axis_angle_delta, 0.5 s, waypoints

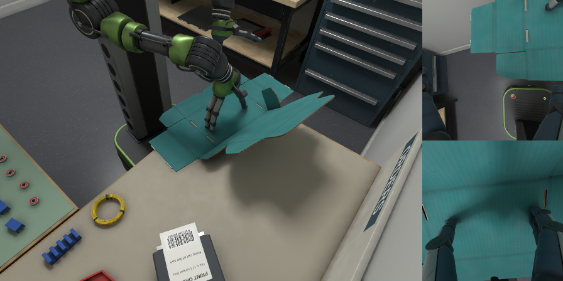R 491 -21 839, 16 -2 -99, -4 -100 2, 126, tips 0 -75 146, 12 74 147, -12 73 147. L 339 171 879, 48 22 -85, -10 -95 -30, 126, tips 0 103 127, 12 -102 129, -12 -102 129. Base. Camera 885 -462 1447, -45 43 -78, 67 74 2

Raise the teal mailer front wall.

right position: 0.1 0.0 -0.8; rotation: 0.06 -0.96 0.28 0.5; thumb: 0.0 0.0 0.0; index: 0.0 -0.1 0.0; middle: 0.0 0.1 0.0
left position: -0.8 -1.0 -1.4; rotation: 0.28 -0.91 -0.30 1.0; thumb: 0.0 0.0 0.0; index: 0.0 0.0 0.0; middle: 0.0 0.0 0.0
base: 0.0 0.0 0.0
